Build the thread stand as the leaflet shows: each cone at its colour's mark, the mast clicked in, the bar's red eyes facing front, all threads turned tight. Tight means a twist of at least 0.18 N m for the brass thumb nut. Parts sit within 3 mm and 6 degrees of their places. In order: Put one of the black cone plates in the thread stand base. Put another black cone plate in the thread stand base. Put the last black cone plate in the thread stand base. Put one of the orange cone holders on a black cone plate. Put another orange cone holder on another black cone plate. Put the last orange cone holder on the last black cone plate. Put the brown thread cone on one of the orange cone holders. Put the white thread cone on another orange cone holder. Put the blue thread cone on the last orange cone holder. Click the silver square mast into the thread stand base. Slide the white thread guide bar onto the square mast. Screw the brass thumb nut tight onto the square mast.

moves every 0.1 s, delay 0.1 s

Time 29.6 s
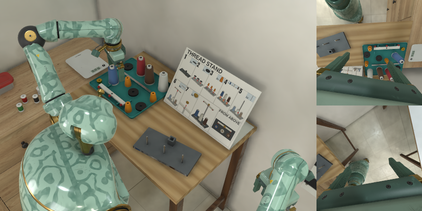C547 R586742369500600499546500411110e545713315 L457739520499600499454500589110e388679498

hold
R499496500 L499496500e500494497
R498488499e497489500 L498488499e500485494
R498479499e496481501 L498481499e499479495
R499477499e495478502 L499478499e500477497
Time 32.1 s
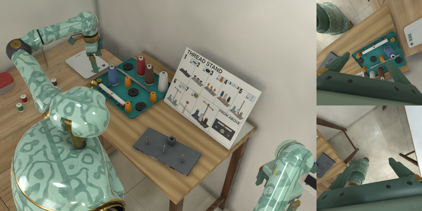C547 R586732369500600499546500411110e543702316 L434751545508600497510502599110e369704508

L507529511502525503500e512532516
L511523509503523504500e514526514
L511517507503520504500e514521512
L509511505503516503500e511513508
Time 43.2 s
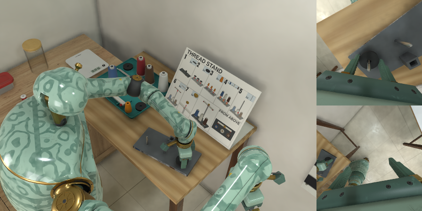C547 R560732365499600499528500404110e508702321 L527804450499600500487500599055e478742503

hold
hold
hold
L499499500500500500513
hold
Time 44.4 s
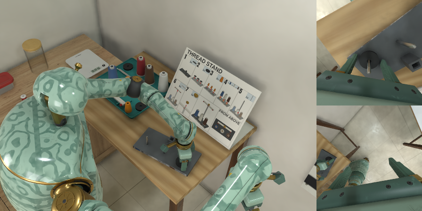C547 R560732365499600499528500404110e508702321 L526805450499600500487500599068e477743502

L499481501
L498469502500501500500
L497462506500502501500
L490466517500505501500
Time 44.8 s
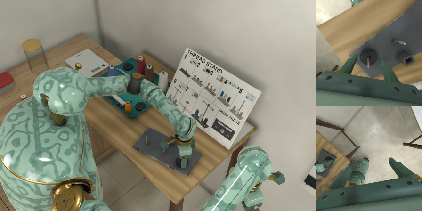C547 R560732365499600499528500404110e508702321 L526797450500600500487500599068e478739504

L483476530500509500500
L479490539500511500500
L476501543500512501500e473508539
L475506544500513501500
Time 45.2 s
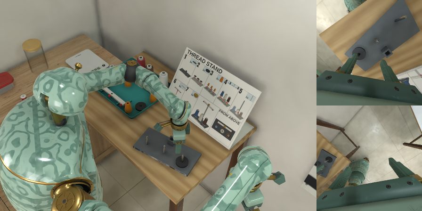C547 R560732365499600499528500404110e508702321 L520787462500600500499500600068e472732516

L476507545500514500500
L475507545500514500500
L475507544500513501500
L475507545500513501500
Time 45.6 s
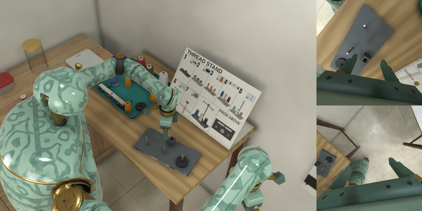C547 R560732365499600499528500404110e508702321 L509790481501600499519501598068e458737532

L475508545500513501500
L475508544501513500500
L475507544501513500500
L476506544500513500500
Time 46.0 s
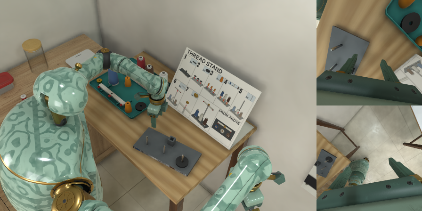C547 R560732365499600499528500404110e508702321 L498793502501600499541500591068e436738545

L476506544500513500500
L475507544500513500500
L476507543500513500500
L479507538501511500500
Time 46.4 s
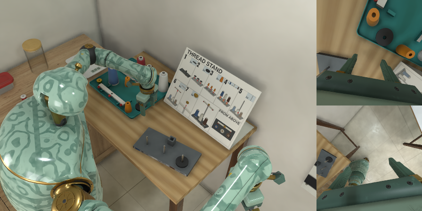C547 R560732365499600499528500404110e508702321 L487796522501600499558501581068e418736550

L482507531501509500500
L489510519500506500500
L495512508
L499508502
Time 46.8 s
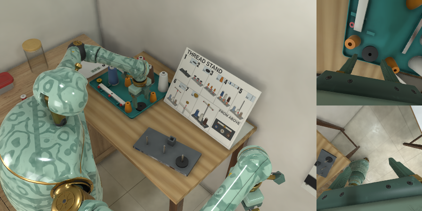C547 R560732365500600499528500404110e508702321 L481801533501600499567501574068e411735551

hold
hold
hold
hold
L500504500501500500500
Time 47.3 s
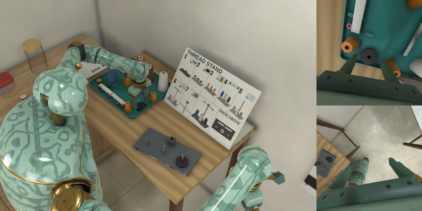C547 R560732365500600499528500404110e508702321 L481802533501600499567500574068e411736551

L499509499
L499510499
L499509500
L499508500501500500500
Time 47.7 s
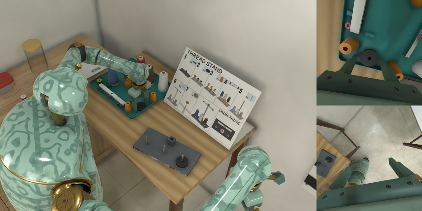C547 R560732365499600499528500404110e508702321 L481805533501600500567500574068e411737551

L500506500
hold
hold
L499500500500500500460
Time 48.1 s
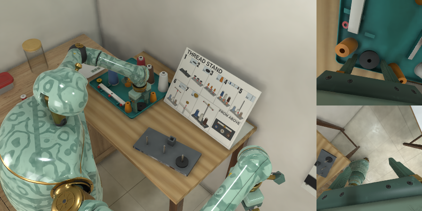C547 R560732365499600499528500404110e508702321 L481808533501600500567499574068e412738551

L499500500500500500460
L500499500500500500460
L500499500500500500490
L500499500500500500490
L499500500500500500490
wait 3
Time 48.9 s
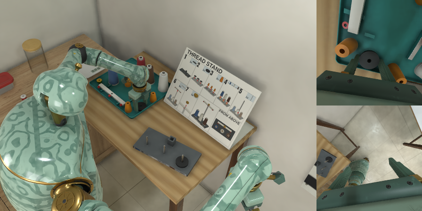C547 R560732365499600499528500404110e508702321 L481808533500600500567499574055e412738551

hold
L500490499
L501480497
L505474486500503500500
L511473472500506500500
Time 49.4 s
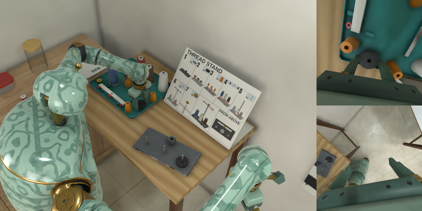C547 R560732365500600499528499404110e508702321 L481801531501600500569499573055e412736551

L515480460500508501500
L518488453499510501500
L519491452499510500500
L518491451500510500500
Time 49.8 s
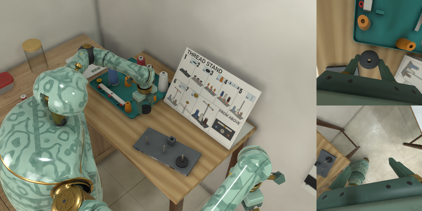C547 R560732365499600499528499404110e508702321 L489794512500600500578500563055e426739548

L518491450500511500500
L518492450499511500500
L518492451499510500500
L518491452500510500500
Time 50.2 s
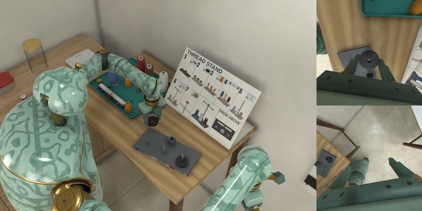C547 R560732365500600499528499404110e508702321 L497791490500600500587500549055e445740540

L518491451500510500500
L518492452499510500500
L517492456499510500500e533500469
L514493462499508500500e527501471
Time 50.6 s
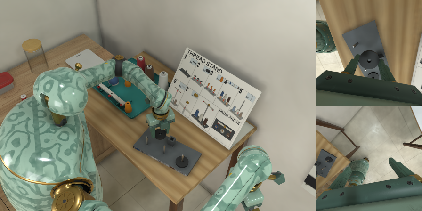C547 R560732365500600499528499404110e508702321 L505787469499600500594501535055e463739527

L508500475500505499500
L504506487500503499500
L501505495
hold
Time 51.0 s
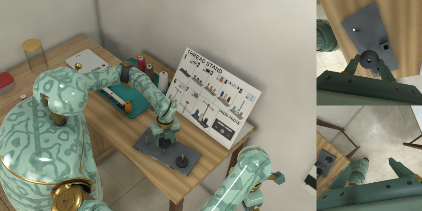C547 R560732365499600499528499404110e508702321 L508788462499600500595501530055e467740521

hold
hold
L500504501
L499509501
L499513501
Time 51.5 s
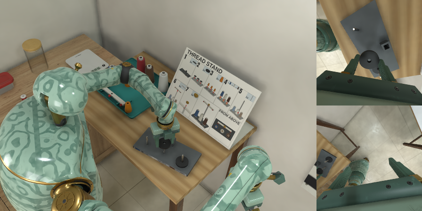C547 R560732365499600499528500404110e508702321 L508790462499600500595501530055e467742521

L499515501500500499500
L499520500
L499525501
L499523501
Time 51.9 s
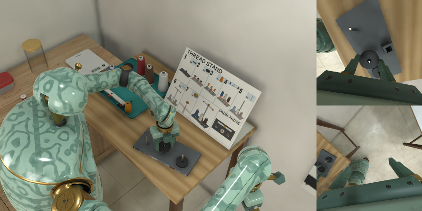C547 R560732364499600499528500404110e508702321 L508797462500600499595500530055e465748521

L499517501
L499512501
L499508501
hold
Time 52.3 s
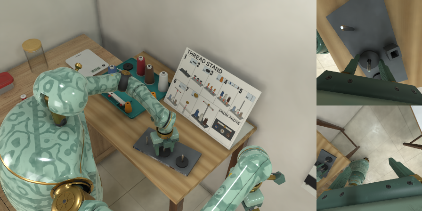C547 R560732364499600499528500404110e508702321 L508804462500600499595500530055e464752520

hold
hold
L499500501500500500513
hold
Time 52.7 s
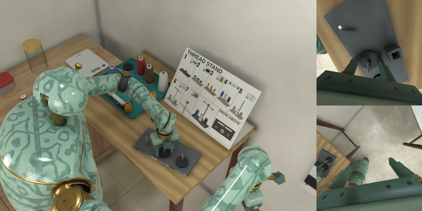C547 R560732364499600499528500404110e508702321 L508805462500600499595500530057e463752520

hold
hold
hold
hold
L499490500
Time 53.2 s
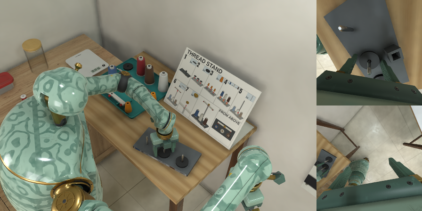C547 R560732365499600499528500404110e508702321 L508805462500600499595500530068e463752520

L499479501
L497469506e502482508
L495464515e497478514
L490471529500501501500e486481523
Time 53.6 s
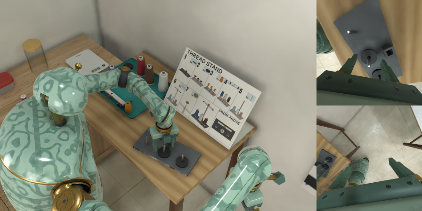C547 R560732364499600499528500404110e508702321 L507795464500600499595500530068e464747522

L486482542500502501500
L484490549
L484493551500502500500
L483495551
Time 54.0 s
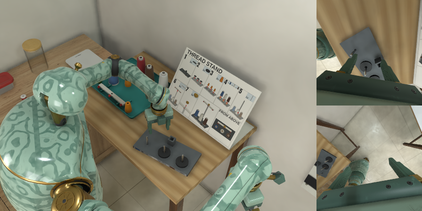C547 R560732365499600499528500404110e508702321 L501787485501600499596500528068e450740537

L483495551500502501500
L483495550
L484494550501501500500
L483494550501502500500
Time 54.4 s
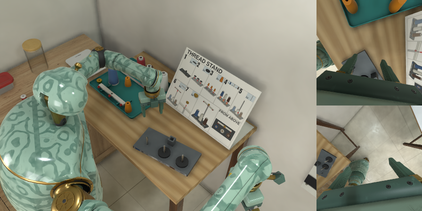C547 R560732365499600499528500404110e508702321 L494786505500600499597500526068e437738545

L483495550
L483495550500501500500
L484494550500502500496
L484494550
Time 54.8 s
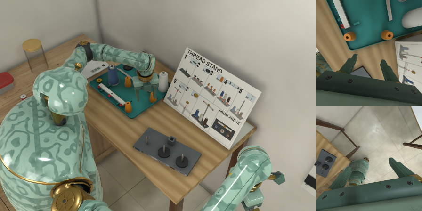C547 R560732365499600499528500404110e508702321 L487783527501600499597500523066e420734550

L483495549501501500500
L483494550501501500500
L484494549501502500500
L484494549500502500500
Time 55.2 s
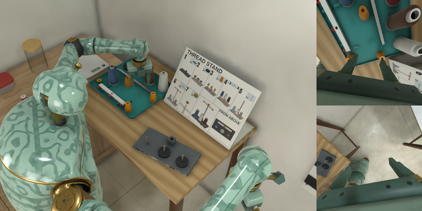C547 R560732365499600499528500404110e508702321 L480781549500600499598500521064e408730552

L483495549
L483494550501501500500
L484494549501502500500
L484494549501502500500
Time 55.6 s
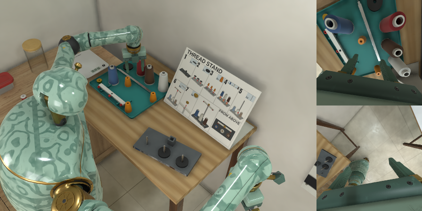C547 R560732365500600499528500404110e508702321 L472778573500600499598500518064e403728552

L484495549501502500500
L484495550
L485495549501501500500
L485501547501502500500
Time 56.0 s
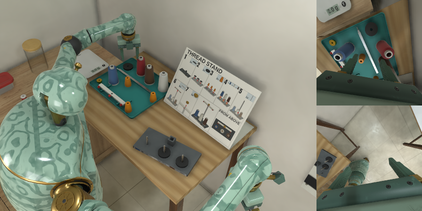C547 R560732365500600499528500404110e508702321 L466776593501600499599500516064e405728552

L486510542
L491524529
L495536517502501501500
L498539508
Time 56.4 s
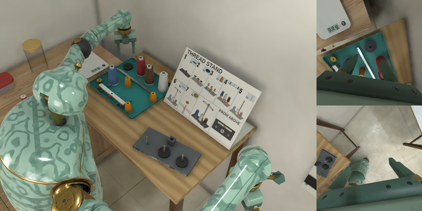C547 R560732365500600499528500404110e508702321 L460786609501600498599500513064e418732551

L500536502
L501529500
L500519500
L501509500
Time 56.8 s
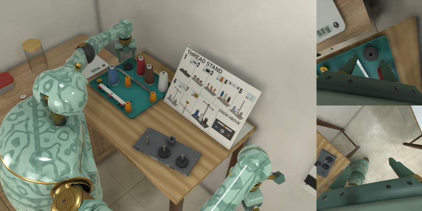C547 R560732365499600499528500404110e508702321 L460799609500600499599500513064e420737550

hold
hold
hold
L501506500
L503513500499499499500
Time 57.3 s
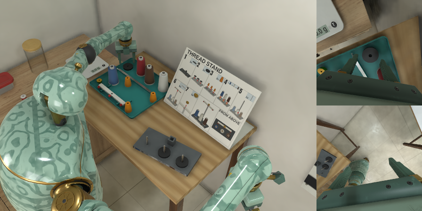C547 R560732365500600499528500404110e508702321 L461799609500600500599500513064e420738550

L503516500
L501515500
L500511500
L500507500
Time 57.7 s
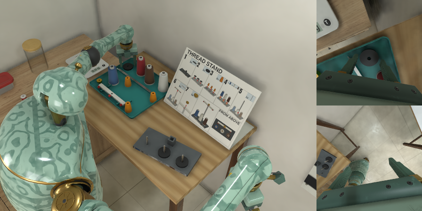C547 R560732365499600499528499404110e508702321 L461807610501600498599499514064e426740548

L500503500
hold
hold
L499500500500500500460
L499500500500500500460
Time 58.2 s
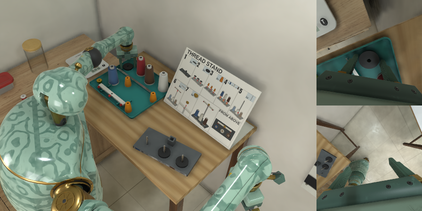C547 R560732365500600499528500404110e508702321 L462808610501600499599499514064e427741547

L500499500500500500460
hold
hold
L500500500500500500490
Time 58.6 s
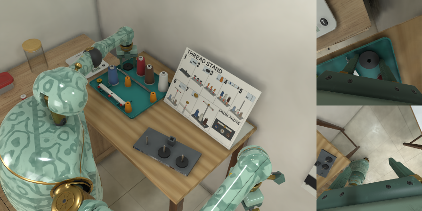C547 R560732365499600499528500404110e508702321 L462808610501600499599499514053e428740547

L500500500500500500490
L500500499500500500490
hold
hold
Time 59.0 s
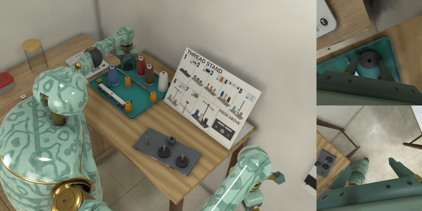C547 R560732365499600499528500404110e508702321 L462808610501600499599499514053e428741547

hold
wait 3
L499491500
L499480500
L499467500
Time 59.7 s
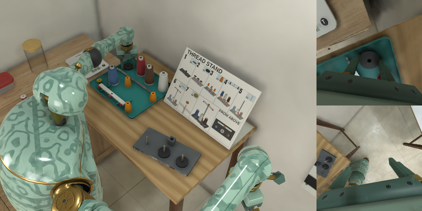C547 R560732365499600499528500404110e508702321 L462807610501600499599499514053e426740548

L500458499
L501453496
L502455490
L505464477
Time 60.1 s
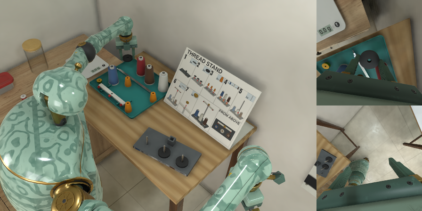C547 R560732365499600499528499404110e508702321 L462790609501600499599499514053e419734550

L508477463e468488504
L509490453
L509499448
L510503446
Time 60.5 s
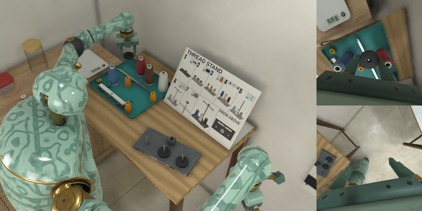C547 R560732365499600499528500404110e508702321 L465779595501600500599499514053e406729552

L511503447
L511503447
L510503448
L510503447
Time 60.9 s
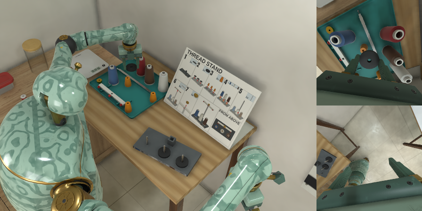C547 R560732365499600499528499404110e508702321 L470780569500600500599500514053e399727552

L511503447
L511503447
L511503447
L511503447
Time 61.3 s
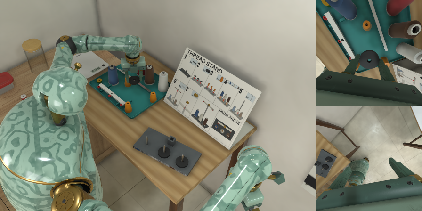C547 R560732365499600499528499404110e508702321 L474781547500600500599500514053e402729552

L511503446
L511503448
L511503447
L511503448500501500500
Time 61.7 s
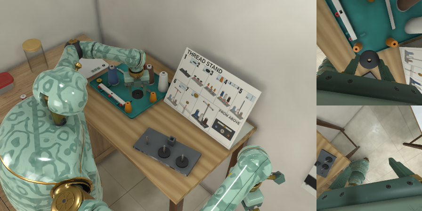C547 R560732365500600499528499404110e508702321 L479783524500600499599500514053e414735551

L510502448
L510502448
L510503448
L510503448
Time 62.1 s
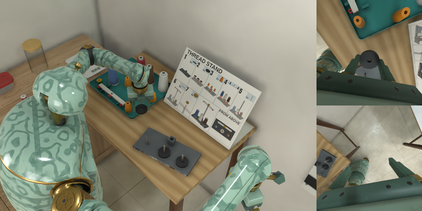C547 R560732365500600499528499404110e508702321 L483784504500600500599500513053e426739548

L510502449
L509501453
L507502461500500500500
L504506474
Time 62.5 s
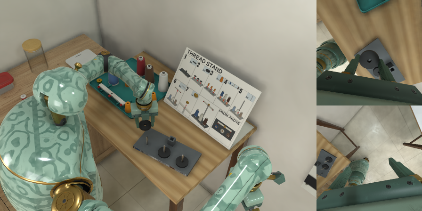C547 R560732365499600499528499404110e508702321 L488785480500600500599500513053e449741538

L502509487
L501506495
hold
L499500500
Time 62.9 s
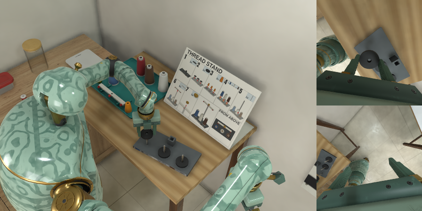C547 R560732365499600499528499404110e508702321 L489788474500600500599500513053e451743535

hold
hold
hold
L501504500499500500500
L501509500
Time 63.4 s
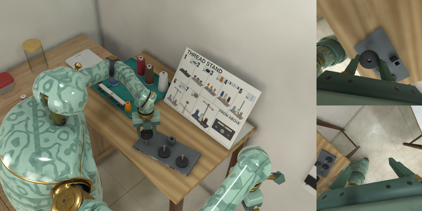C547 R560732365499600499528500404110e508702321 L489789475500600499599500513053e451744535

L501512500499500500500
L500515500499500500500
L499521500
L500525501
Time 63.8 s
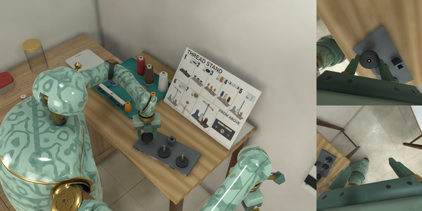C547 R560732364500600499528500404110e508702321 L489796474500600498599501513053e449749535

L500522501
L500517501
L500512501
L500508501
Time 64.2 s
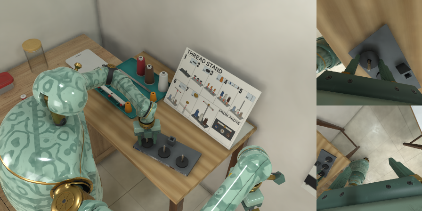C547 R560732364500600499528500404110e508702321 L489804474500600498599501513053e446755534

L500504501
hold
hold
L500500501500500500515
hold
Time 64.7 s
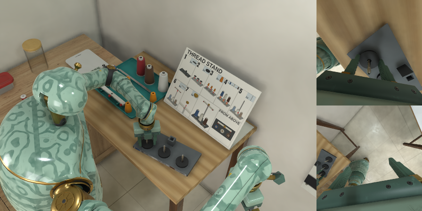C547 R560732364500600499528500404110e508702321 L489805474500600498599500513056e446755533

hold
hold
hold
hold
L500491500
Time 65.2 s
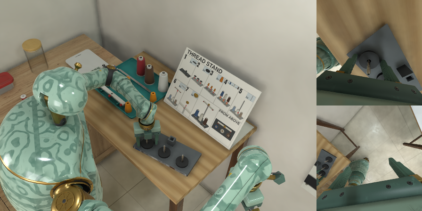C547 R560732365499600499528500404110e508702321 L489805475500600498599500513068e446755534

L499481501
L498470506500502500500
L496465514500505500500
L492473529500511500500e482483518
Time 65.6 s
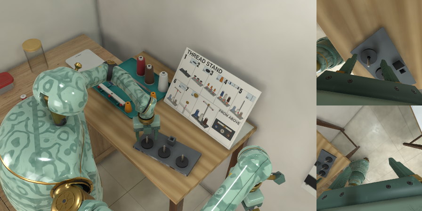C547 R560732364499600499528500404110e508702321 L489796477500600498599500511068e447750535

L488485543500515500500e465492522
L487494549500517500500
L487498550501517500500
L486499550501517500500
